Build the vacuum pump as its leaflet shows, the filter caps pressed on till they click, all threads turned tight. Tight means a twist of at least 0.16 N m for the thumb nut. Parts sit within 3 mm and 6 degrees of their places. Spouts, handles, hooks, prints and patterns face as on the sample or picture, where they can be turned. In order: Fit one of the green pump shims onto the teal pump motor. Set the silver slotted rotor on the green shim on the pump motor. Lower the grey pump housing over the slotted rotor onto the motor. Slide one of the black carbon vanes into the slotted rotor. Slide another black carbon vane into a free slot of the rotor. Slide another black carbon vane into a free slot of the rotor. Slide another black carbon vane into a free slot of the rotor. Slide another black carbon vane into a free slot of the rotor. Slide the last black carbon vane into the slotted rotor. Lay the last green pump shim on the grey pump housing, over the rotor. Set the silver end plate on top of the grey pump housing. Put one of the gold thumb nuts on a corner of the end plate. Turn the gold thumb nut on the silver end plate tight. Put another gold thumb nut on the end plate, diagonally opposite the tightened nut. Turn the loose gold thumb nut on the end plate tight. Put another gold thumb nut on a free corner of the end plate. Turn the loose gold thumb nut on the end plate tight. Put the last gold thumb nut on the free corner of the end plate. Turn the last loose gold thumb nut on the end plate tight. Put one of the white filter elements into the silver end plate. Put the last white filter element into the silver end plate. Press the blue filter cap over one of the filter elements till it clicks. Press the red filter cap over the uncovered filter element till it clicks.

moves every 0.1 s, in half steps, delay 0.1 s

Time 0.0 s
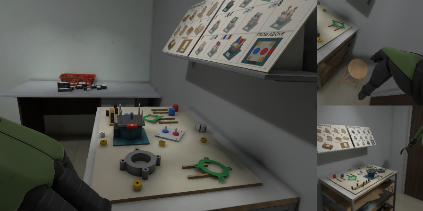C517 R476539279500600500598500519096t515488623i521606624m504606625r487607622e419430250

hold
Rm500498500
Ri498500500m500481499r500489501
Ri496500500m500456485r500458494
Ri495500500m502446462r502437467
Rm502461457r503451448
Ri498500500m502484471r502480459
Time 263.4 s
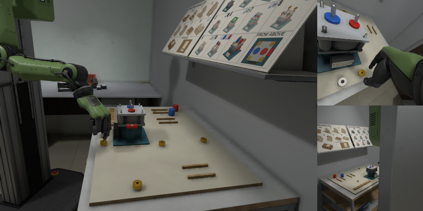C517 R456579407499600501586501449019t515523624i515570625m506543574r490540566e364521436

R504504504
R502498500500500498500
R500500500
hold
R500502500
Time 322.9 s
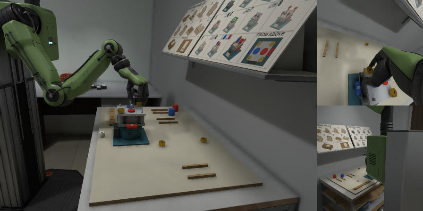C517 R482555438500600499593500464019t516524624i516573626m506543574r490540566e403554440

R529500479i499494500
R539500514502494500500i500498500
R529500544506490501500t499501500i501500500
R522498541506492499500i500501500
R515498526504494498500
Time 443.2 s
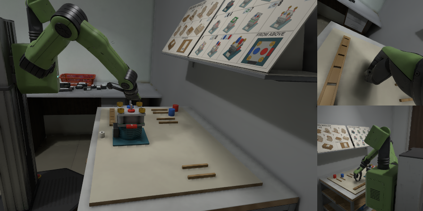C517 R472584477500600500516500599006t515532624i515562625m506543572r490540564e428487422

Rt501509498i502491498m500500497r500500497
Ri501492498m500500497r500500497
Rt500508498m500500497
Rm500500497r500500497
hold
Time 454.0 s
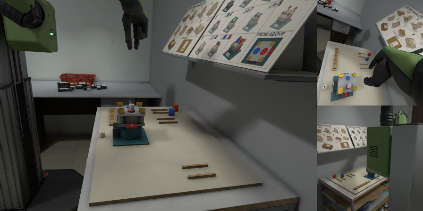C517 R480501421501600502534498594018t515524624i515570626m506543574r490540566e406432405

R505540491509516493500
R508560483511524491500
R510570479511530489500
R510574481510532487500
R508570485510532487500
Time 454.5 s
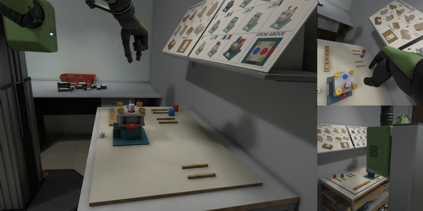C517 R482515418510599509552487584018t515524624i515570626m506543574r490540566e401442395

R506568485508534487500
R504564484508534487500
R500562484505534489500
R498560484505534489500
R494556485505534489500
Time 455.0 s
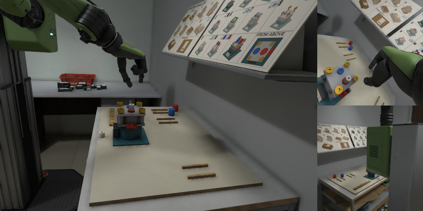C517 R483533413524596510574475563018t515524624i515570626m506543574r490540566e393457385

R489554487503534490500
R487550486503534492500
R485548488503536492500
R481544488503536492500
R477542489501536494500
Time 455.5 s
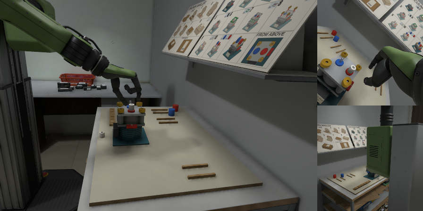C517 R480547409535594504587466534018t515524624i515570626m506543574r490540566e382474380

R475538491500536496500
R473536493502536496500
R472532495502536496500
R470530495502536498500
R468528498504536500500
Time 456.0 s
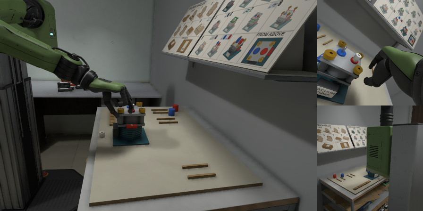C517 R472558407538592492592462499018t515524624i515570626m506543574r490540566e371493379

R466528500504536502500
R465526504504536504500
R467524506506534505500
R469524511505534507500
R470524513507534509500
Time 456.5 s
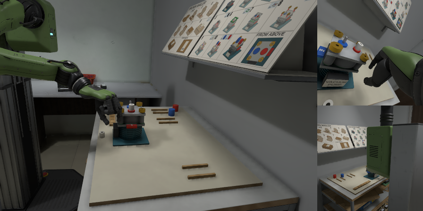C517 R463566408530594485588466466018t515524624i515570626m506543574r490540566e362515386

R472526519509534511500
R473526523511532513500
R475526527513530514500
R478526532514530516500
R482528538516528518500
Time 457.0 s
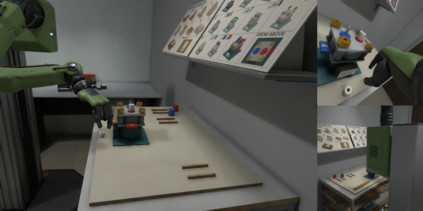C517 R456572413516598488578480441018t515524624i515570626m506543574r490540566e362537402

R483528540516524520500
R488522537512518517500
R493514527511512513500
R496508516505506507500
hold
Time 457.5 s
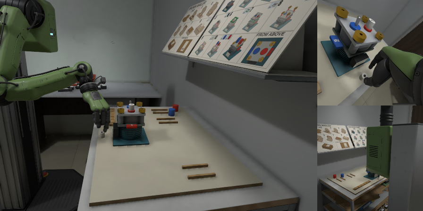C517 R452578423500600499567499426018t515524624i515570626m506543574r490540566e367547415

hold
hold
R500522498500496500500
R500540498502492500500
R498530498
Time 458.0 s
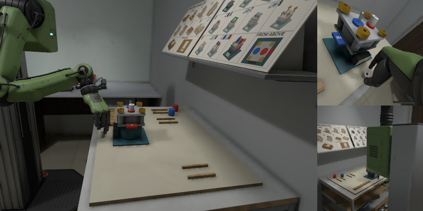C517 R452583423500600500570500428018t515524624i515570626m506543574r490540566e365548416

hold
hold
hold
Rt500505500i499494500
hold
Rt500505500i500493500
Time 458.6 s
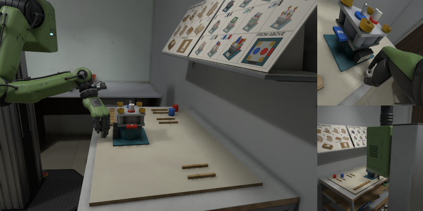C517 R451584423500600500570500429012t515527624i515566626m506543574r490540566e364548416

Rt500504500i501493500
Rt500504500i501493500
Rt500504500i501493500
Rt501503499i501495498m500500499
Rt501508497i501491496m500500497r500501498
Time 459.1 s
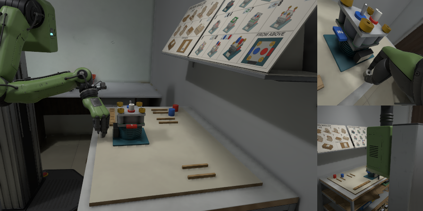C517 R451584423500600500570500429007t515530625i516559626m506544574r490540566e364548416

Rt501509497r500500497
Rt501511497i501491497m500500497r500500497
Rm500500497r500500497
Rt501509498m500500497r500500497
hold
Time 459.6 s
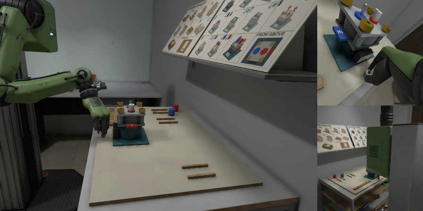C517 R451584423500600500570500429006t515530624i516559625m506544569r490540561e364548416

R500496500m500500497r500501497
R500482500e500482500
R500464500e500464500
R500456500t501510498m500500497r500501498e500456500
R500456500e500456500
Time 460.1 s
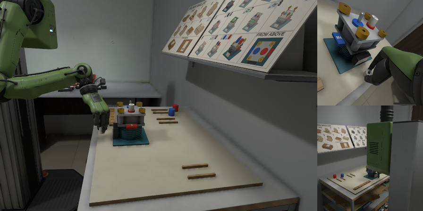C517 R451577423500600500570500428006t515530624i516559625m506544566r490542558e364541416

R500462500e498460500
R500478500m500501498r500501499e498476500
hold
hold
hold
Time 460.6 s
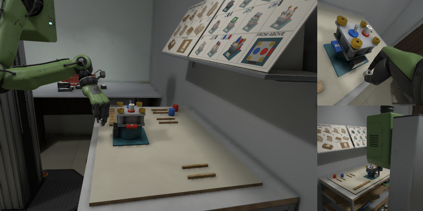C517 R451572423500600500570500429007t515530625i516559625m506545563r490543556e364536416

hold
R509476507498500502500
R521450510496498502500
R531428514494496503500
R537414512494496503500
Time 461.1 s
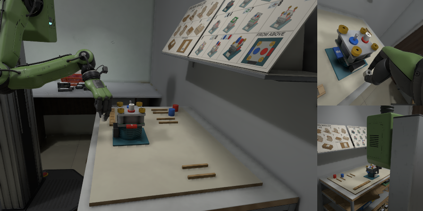C517 R456560425498600497571499430007t515530625i516559625m506545563r490543556e371536417

R549416514496494502500
R560424517498492500500
R572440524502490496500
R575460531507488495500
R557488527506490497500
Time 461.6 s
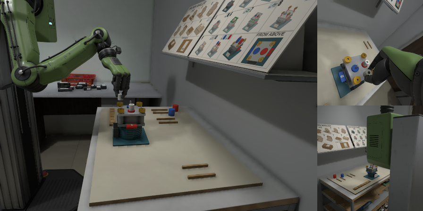C517 R474544431501600499577499436007t515531625i516559625m506545563r490543556e393535426

R532508518504492500500
R513510508
hold
hold
hold
R500502500500502500500
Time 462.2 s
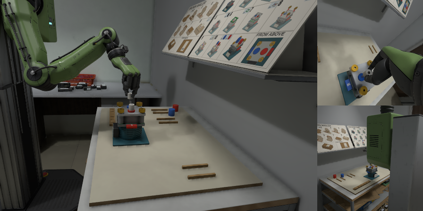C517 R477546433500600500579500438007t515531625i516559625m506545563r490543556e396535429

R500504498502504500500
R502506498502504502500
R502506498502504502500
R502508500
R500512500
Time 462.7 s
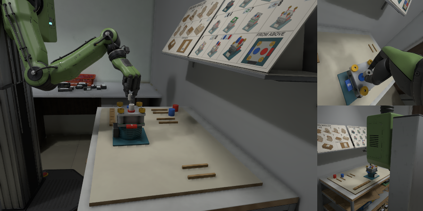C517 R477547432499600502577502436007t515531625i516559625m506545563r490543556e396535430

R498512500
R500510500500498500500
R500510500
R500512502
R500512502500498500500
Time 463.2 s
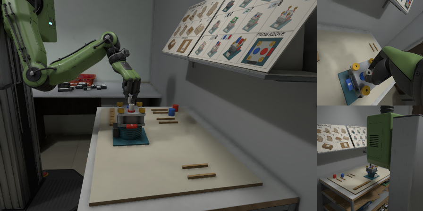C517 R477551432499600502577502437007t515531625i516559625m506545563r490543556e395536430

R500510500
R500510500
R500510500
R500508500500498500500
hold
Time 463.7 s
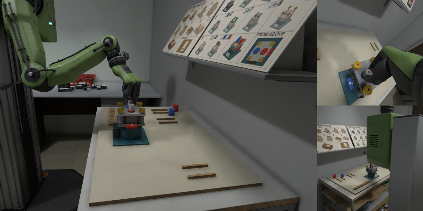C517 R477553432499600501578502438007t515531625i516559625m506545563r490543556e393536430

hold
Rt501505499i501495499
Rt500501500i500499500
Rt500499500i500501500
Rt500497500i500502500
Rt500496500i499503500
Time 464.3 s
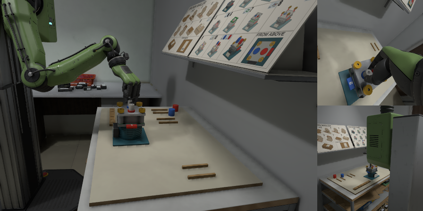C517 R477553432499600501579502438010t515529625i516561626m506545563r490543556e393536430

Rt500493500i499508500m500500502r500499502
Rt500496500m500498504r500499505
Rm500499507r500499505
Rm500500505r500499506
Rm500500503r500499505
